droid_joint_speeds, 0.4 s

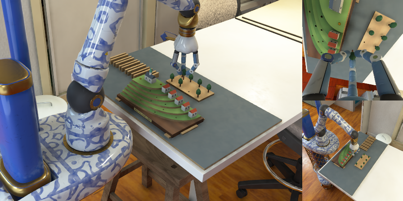R joints -4 18 -2 102 0 59 12, 499 19 139, 2 0 -100, 98 -18 2, 14, tips 0 -15 146, 12 7 146, -14 8 146. Torso joints 583. Base. Camera -459 -866 864, 56 62 -55, 76 -65 4

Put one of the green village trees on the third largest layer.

[0.11, -0.52, -0.01, 0.80, -0.01, -0.28, -0.44, 1.00, 0.000, 0.000, 0.000, 0.000, 0.000, 0.000, 0.000, 0.000, 0.000, 0.000, 0.000, 0.000, 0.000]
